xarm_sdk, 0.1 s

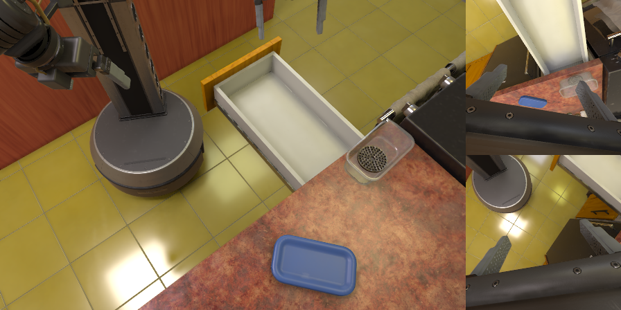R 438 108 1109, -23 24 -94, 27 95 17, 110. L 343 503 1088, 33 6 -94, 14 98 11, 110. Camera 863 305 1594, -44 6 -90, 15 99 -1
right.set_servo_cartesian([438.4, 107.9, 1108.7, 169.7, -16.6, 167.1])
right.set_gripper_position(850)
left.set_servo_cartesian([343.2, 503.5, 1087.5, 173.1, 18.6, 169.5])
left.set_gripper_position(850)

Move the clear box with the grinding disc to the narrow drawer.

right.set_servo_cartesian([434.0, 121.2, 1092.0, 166.9, -22.5, 163.5])
left.set_servo_cartesian([332.5, 517.5, 1061.7, 169.1, 24.6, 165.0])
